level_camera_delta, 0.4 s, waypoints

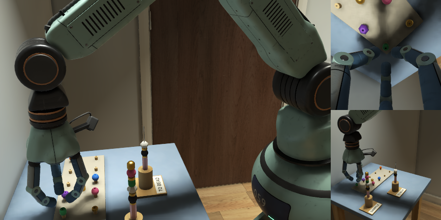R -199 372 495, -1 100 1, 39 1 -92, 21, tips 0 -19 147, 16 9 147, -16 9 147. Camera 434, 0 38 93, 100 0 0

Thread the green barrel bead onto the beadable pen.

R500527501500500500501t500499500i500500500m500500500
